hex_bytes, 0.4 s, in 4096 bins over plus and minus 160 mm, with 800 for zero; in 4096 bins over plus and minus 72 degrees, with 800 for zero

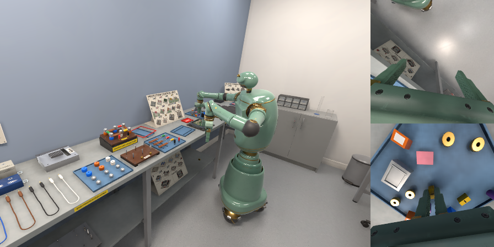R 197 602 1889, -1 100 0, 90 0 44, 11. L 181 504 1066, -1 100 0, -7 0 -100, 110. Base. Camera 627, 2 37 93, 100 -7 0

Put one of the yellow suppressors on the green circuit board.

8047FB742800800800FFF800800800800800800000800800800
